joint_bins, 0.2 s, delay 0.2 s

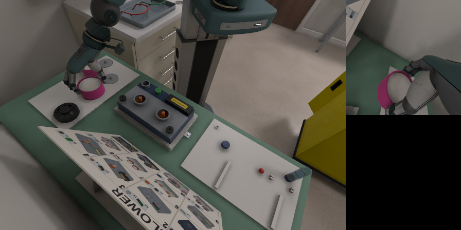R joints 72 42 106 -5 0, 254 -560 145, 0 -1 -100, 30 -95 1, 73, tips 15 3 125, 24 90 125, 7 91 125. Torso joints 738. Base. Camera 716 -421 563, -54 20 -81, 26 96 6

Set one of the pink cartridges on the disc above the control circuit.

114 119 147 118 128 155 128 128 128 128 128 128 128 128 128 128 128 128 128
